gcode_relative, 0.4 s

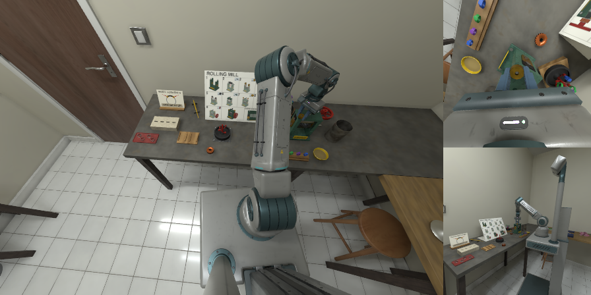R 527 -334 978, 1 -1 -100, 88 47 0, 27. Base. Camera -7 143 1566, 53 -4 -85, -8 -100 0

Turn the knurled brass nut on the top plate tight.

G91 G1 X-0.1 Y1.1 Z-0.1 A0.2 B0.0 C-48.9 S19.4
